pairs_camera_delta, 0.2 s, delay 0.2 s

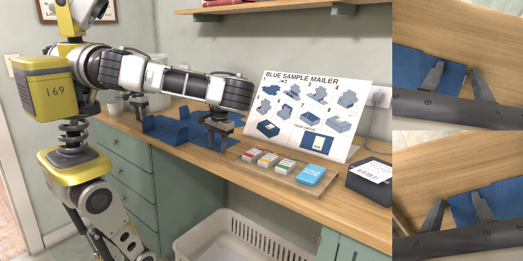R 82 65 1013, -3 91 41, -70 -31 64, 50. L -286 -62 1363, 8 95 31, -70 -17 69, 50. Base. Camera 1304, -2 -93 -36

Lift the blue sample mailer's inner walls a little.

R: position x=-8 y=-2 z=+9 rotation rx=+0.1 ry=-0.1 rz=+0.0 grip=-1 | L: position x=+9 y=+4 z=-8 rotation rx=+0.0 ry=+0.1 rz=+0.0 | base forward=+0 left=+0 turn_left=+0.0
